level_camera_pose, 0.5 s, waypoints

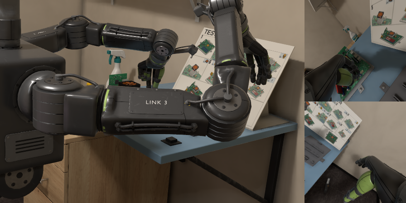R 245 260 1116, 0 100 0, 79 0 61, 96, tips 15 -12 123, 21 106 124, 4 106 125, -13 107 122, -28 104 102. L 31 395 1467, -4 99 10, 31 10 -95, 0, tips 15 -41 124, 23 -54 125, 6 -53 126, -10 -42 56, -22 -42 51. Base. Camera 1253, 2 28 96, 100 -7 0
R561565529500600500579500561096t500500500i500500500m500500500r500500500l500500500 L508599617496599510531510405000t500500500i500500500m500500500r500500500l500500500 B500500500

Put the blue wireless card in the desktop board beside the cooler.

L505601623493599508560511421000t501483493i499507498m499510495r499499499l501501501
